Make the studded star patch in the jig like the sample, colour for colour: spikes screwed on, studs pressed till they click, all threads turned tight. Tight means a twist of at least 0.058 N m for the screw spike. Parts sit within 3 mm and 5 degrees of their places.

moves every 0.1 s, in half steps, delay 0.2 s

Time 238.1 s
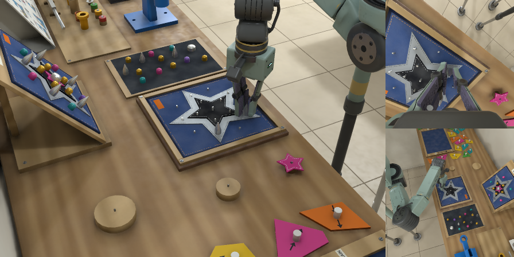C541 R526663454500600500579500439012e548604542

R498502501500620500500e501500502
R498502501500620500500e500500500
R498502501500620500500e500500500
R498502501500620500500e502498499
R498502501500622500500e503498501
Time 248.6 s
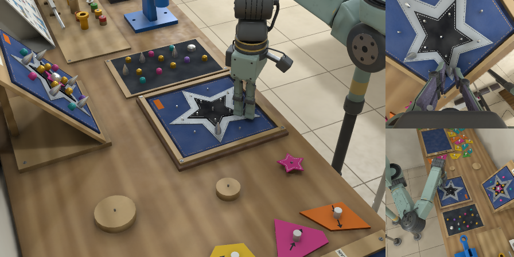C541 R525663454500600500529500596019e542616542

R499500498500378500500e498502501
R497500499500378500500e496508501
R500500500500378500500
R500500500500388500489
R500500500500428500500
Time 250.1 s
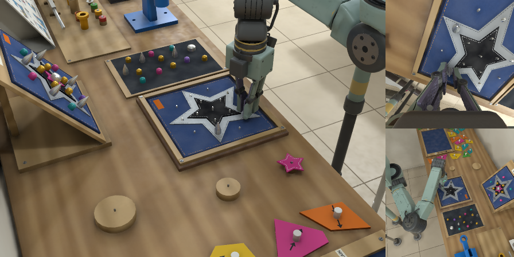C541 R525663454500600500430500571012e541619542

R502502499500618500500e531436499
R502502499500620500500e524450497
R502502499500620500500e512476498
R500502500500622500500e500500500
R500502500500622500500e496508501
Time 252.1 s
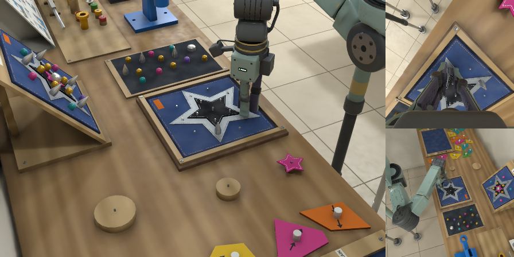C541 R525663454500600500459500409012e548604542

R500502500500612500500
R500502500500570500500
R500502500500526500500
hold
hold
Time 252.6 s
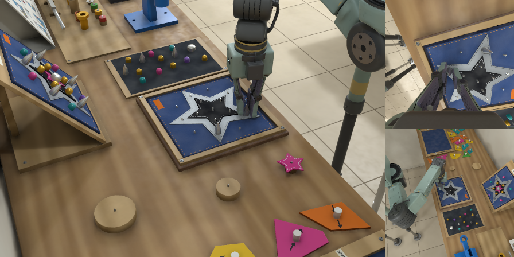C541 R525663454500600500401500484012e550598541

R500502500500498500510
R500502500500498500507
hold
hold
R500498500500492500500
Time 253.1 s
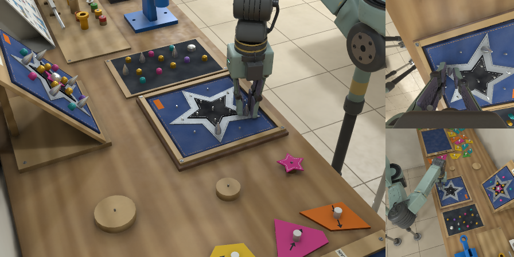C541 R525663454500600500401500485018e551598541

R500498500500450500500e483532505
R499498498500406500500
R499500498500384500500
R500500500500380500500
R500500500500380500500e471566501
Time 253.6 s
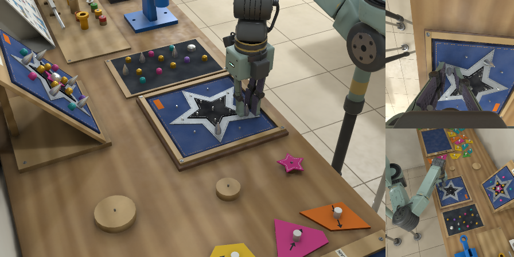C541 R525663454500600500418500442019e548604542

R500500500500382500500e476554497
R500502500500378500500e489524497
R502500499501380502500e500498500
R502500499500378500500e501498502
R500500500500380500500e503494501
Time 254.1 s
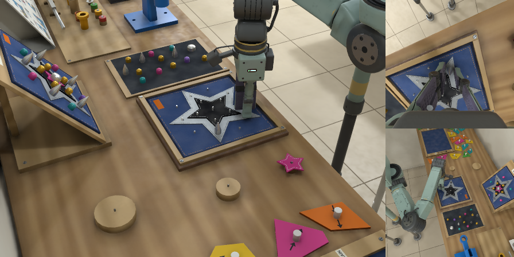C541 R525663454500600500516500401019e542617542

R500500500500380500500e503496501
R501500502500378500500e501502502
R501500502500378500500e503500501
R500500500500382500500e498506501
R500500500500380500500e500500500
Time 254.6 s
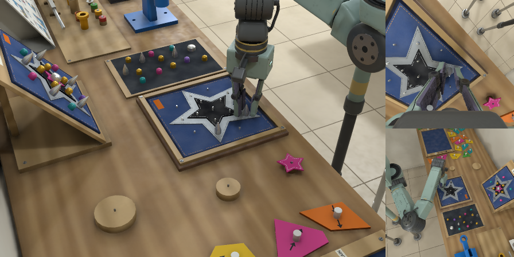C541 R525663454500600500596500471019e542617542

R500500500500378500500e498504501
R501500502500380500500e501502502
R500500500500380500500e503496501
R498500501500380500500e500500500
R500500500500380500500e501500502
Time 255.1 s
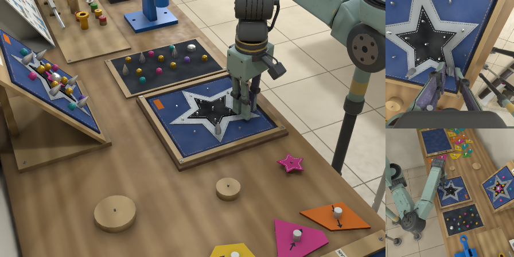C541 R526663454500600500568500573019e542617542

R500500500500378500500e498504501
R500500500500380500500e500500500
R497500499500382500500e505488503
R498500501500380500500e501500502
R500500500500378500500
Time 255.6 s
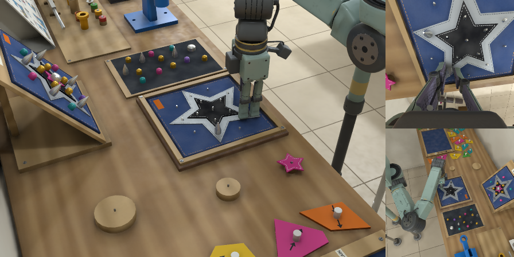C541 R525663454500600500475500597019e542617542

R500500500500388500489
R500502500500426500500
hold
hold
hold
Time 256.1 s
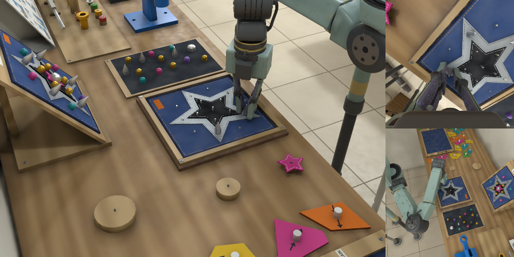C541 R525663454500600500405501533013e539624541

hold
R500500500500508500495
R500500500500550500500e512472505
R500500500500594500500
R500500500500616500500
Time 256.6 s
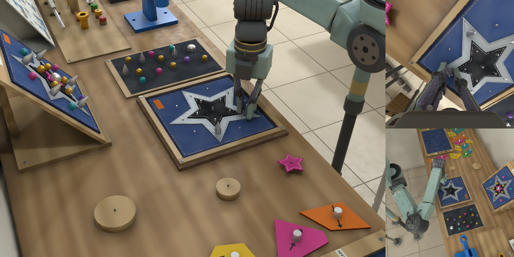C541 R525663454500600500406500535012e539624541

R500500500500620500500e528438504
R500500500500622500500
R502500499500618500500
R502500499500620500500e516464499
R500500500500618500500e506486500
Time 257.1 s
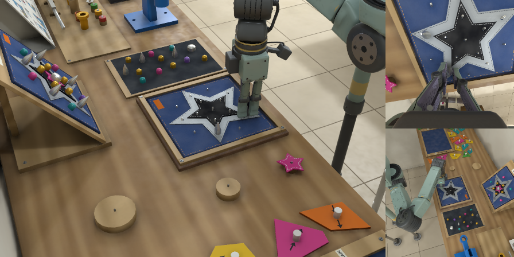C541 R525663454500600500478500598012e545609542

R500500500500620500500e502496499
R500500500500622500500e500500500
R500500500500618500500e502496499
R500500500500622500500e500500500
R499500498500622500500e496508501
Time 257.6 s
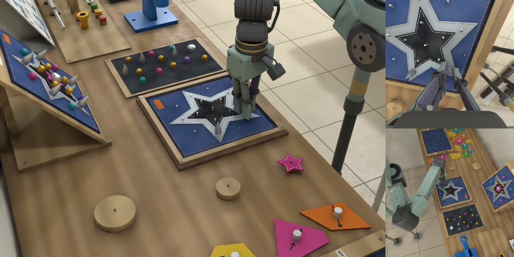C541 R526663454500600500584500554012e548604542

R499500498500620500500e499496498
R500500500500622500500e502496499
R500500500500622500500e498504501
R500500500500622500500e500500500
R499500498500622500500e498502501
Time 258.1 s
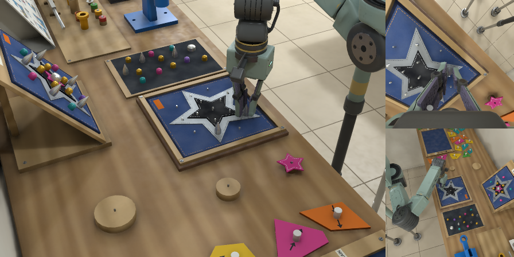C541 R526663454500600500585500448012e548604542

R500500500500620500500e500500500
R498500501500622500500e502496499
R498500501500622500500e500500500
R500500500500618500500e496508501
R500500500500622500500e502496499
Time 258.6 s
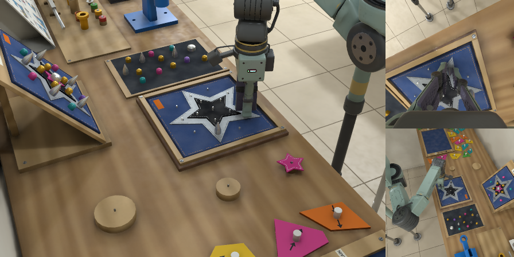C541 R525663454500600500491500400012e548604542

R500500500500620500500e500498500
R500500500500620500500e508486498
R500500500500614500500
R500500500500572500500
R500500500500526500500
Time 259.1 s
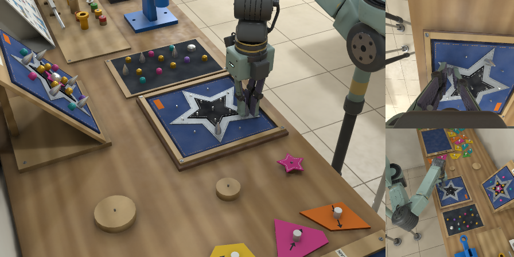C541 R525663454500600500407500464012e548603542

hold
hold
R500500500500500500510
R500500500500500500507
hold
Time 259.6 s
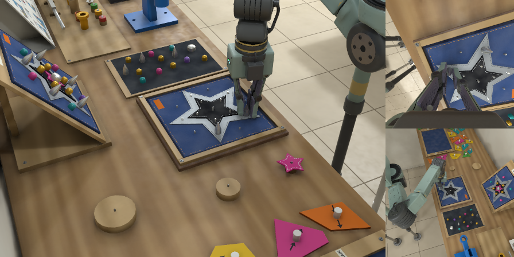C541 R525663454500600500401500484012e551598541

hold
R500500500500492500500
R500500500500450500500
R500500500500406500500e471556507
R500500500500384500500
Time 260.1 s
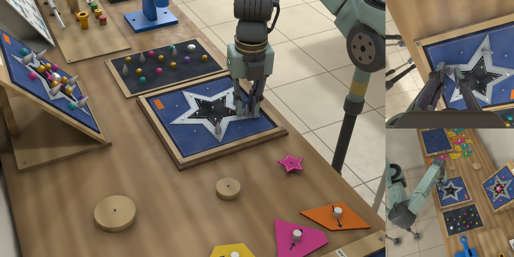C541 R525663454500600500402500478019e551598541

R500500500500382500500
R499500498500378500500
R499500498500378500500
R500502500500380500500e489524497
R502500499501380502500e500498500
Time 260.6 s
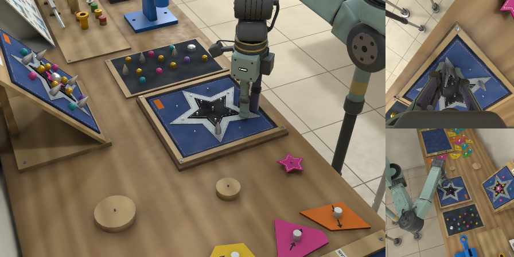C541 R525663454500600500472500404019e543614542

R503500501501378502500e499500498
R501500502500378500500e502498499
R500500500500380500500e497506497
R500500500500380500500e500498500
R500500500500380500500e502494499
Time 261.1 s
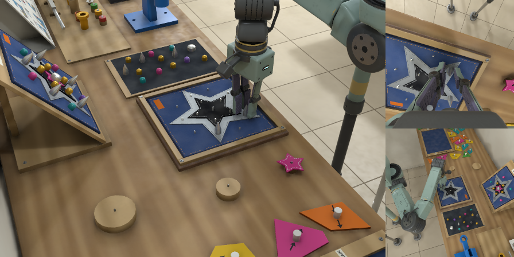C541 R525663454500600500574500433019e542617542

R501500502500380500500e503498501
R501500502500380500500e504494501
R500500500500378500500e500498500
R500500500500378500500e498504501
R500500500500380500500e501500502
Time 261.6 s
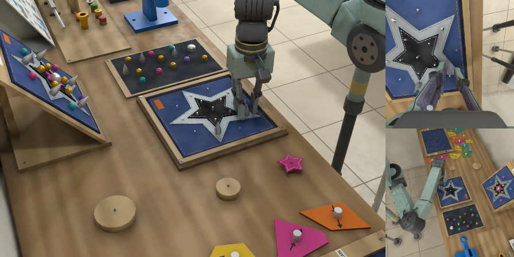C541 R526663454500600500593500536019e542616542

R498500501500380500500e498506501
R498500501500378500500e503496501
R500500500500378500500e501500502
R500500500500378500500e500498500
R500500500500378500500e500498500
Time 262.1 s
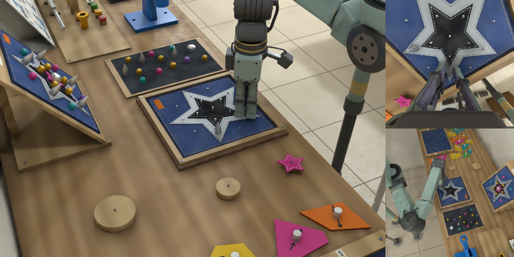C541 R525663454500600500508500600019e542617542

R498500501500378500500e498504501
R500500500500382500500
R499500498500390500489e482540495
R499500498500430500500
R500500500500472500500
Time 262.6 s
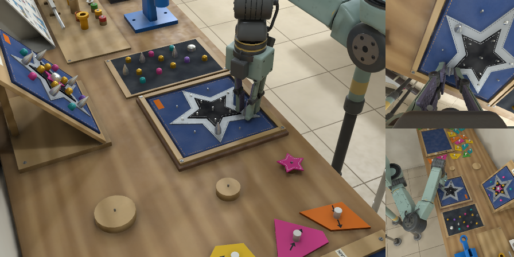C541 R525663454500600500415500552019e541619542

hold
hold
hold
R500500500500508500492
R500500500500546500500
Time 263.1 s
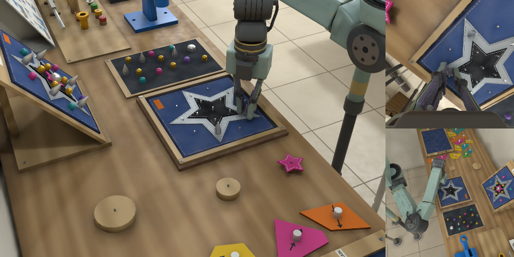C541 R525663454500600500405500532012e539623541

R500500500500586500500
R500500500500606500500
R500500500500610500500
R500500500500608500500e528440502
R500500500500612500500
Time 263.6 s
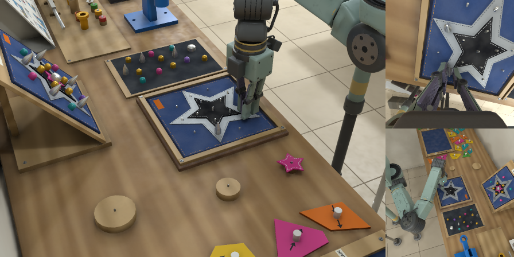C541 R525663454500600500435500576012e542616542

R500500500500612500500e524448497
R502500499500612500500e510478499
R500500500500610500500e500500500
R500500500500608500500e499500496
R500500500500610500500e497504499
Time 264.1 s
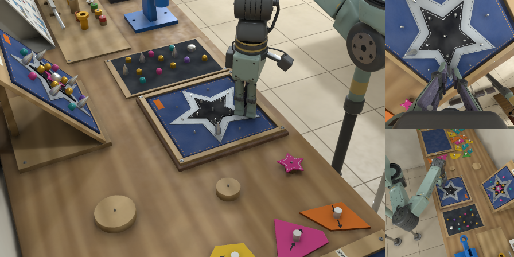C541 R525663454500600500532500595012e548604542

R500500500500612500500e500500500
R500500500500610500500e500498500
R500502500500604500500e502496499
R500502500500566500500
R500502500500526500500e500502500
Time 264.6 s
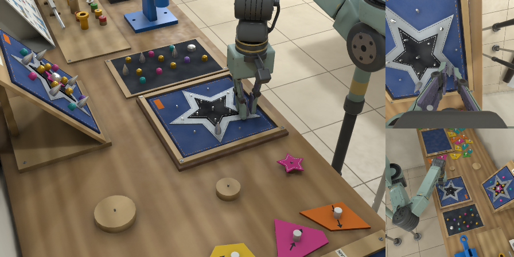C541 R526663454500600500599500515012e548604542

R500500500500506500500
hold
R500500500500500500510
R500500500500500500507
hold
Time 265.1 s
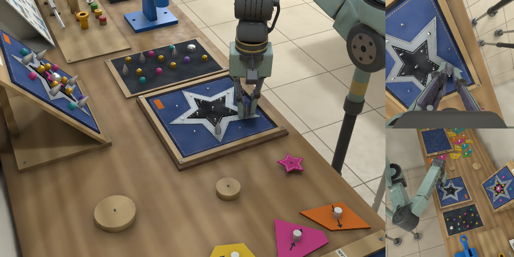C541 R526663454500600500600500495012e548604542

hold
hold
hold
R500490500
R500478500
R500466500
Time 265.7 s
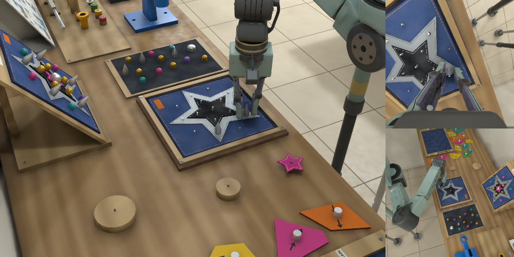C541 R526663454500600500600500495019e548604542

R498464501500500500503
R489470505500496500500
R479480513500490500500
R461488524500480500500
R444490536500472500500
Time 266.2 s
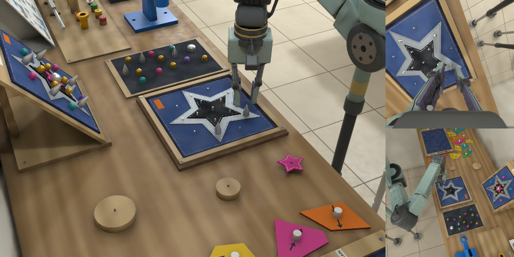C541 R524655455500600500600500497022e549602542

R426490546500464500500
R416492553500458500500
R407496558502452499500e499510504
R399498565503448501500e500498500
R392500569501446504500e494498495
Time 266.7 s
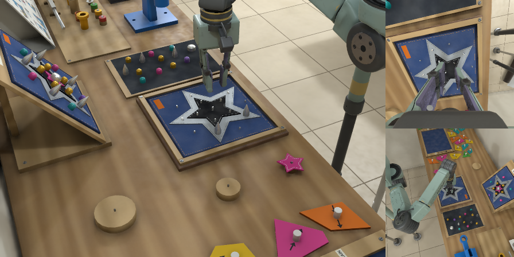C541 R506652466501600499596499528022e548610545

R391504567501446502500e488494489
R391504567501446502500e478502484
R393504566501446502500e469516482
R400508562501448504500
R409512557501454504500
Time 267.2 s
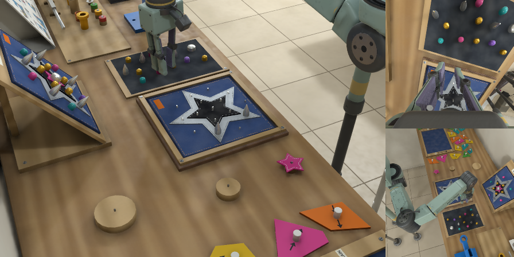C541 R478653485501600499571500570022e545610543

R423514549501460504500
R433518541503466501500
R452520527503476501500
R467518516501486504500
R485512507501494504500
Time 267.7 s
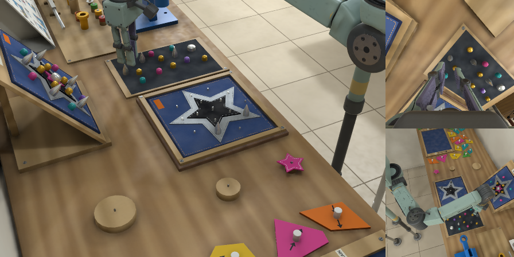C541 R458656497501600499542500591022e536615537

R497504503
hold
hold
R499514498
R499528498
